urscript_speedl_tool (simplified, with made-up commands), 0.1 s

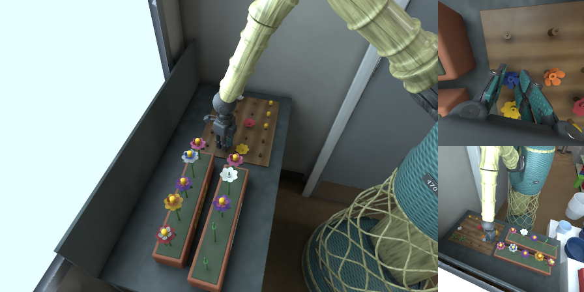R 8 863 715, -1 100 0, 58 0 81, 28. Base. Camera 912, -1 78 63, 100 2 0

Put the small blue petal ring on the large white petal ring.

speedl(in_tool([-0.001, -0.003, -0.058, 0.00, 0.00, 0.00]), a=5)
rq_move(198)
set_base([0.000, 0.000, 0.00])
